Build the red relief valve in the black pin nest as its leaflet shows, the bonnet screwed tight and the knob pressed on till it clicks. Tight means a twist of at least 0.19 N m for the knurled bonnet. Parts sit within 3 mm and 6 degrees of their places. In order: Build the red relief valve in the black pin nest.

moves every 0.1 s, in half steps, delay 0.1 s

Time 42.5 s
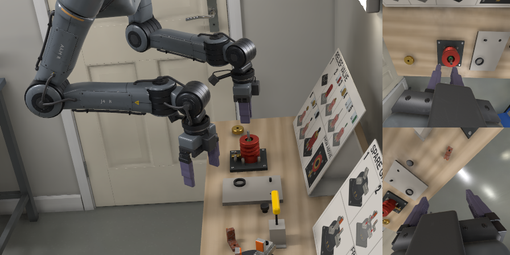C529 R483716574500600500438500421094e394653587 L517721655500600500479500402026e444666708

L485500594502472501500
L487518594502470501500
L487538586500470500500
L488556576500470500500
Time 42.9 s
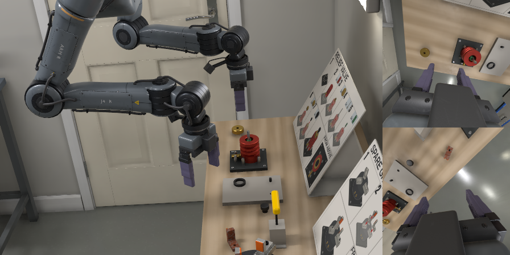C529 R483716574500600500438500421094e394653587 L515721675500600500499500400058e433664713

L490574566500470500500
L493584556501470498500
L494580546503474499500
L495568536502480501500
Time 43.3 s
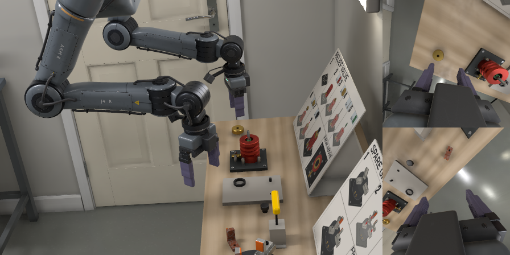C529 R483716574500600500438500421094e394653587 L512736690500600500522500402058e426663710

L497550522500488500500
L498532512501492498500
L500514506501496498500
hold
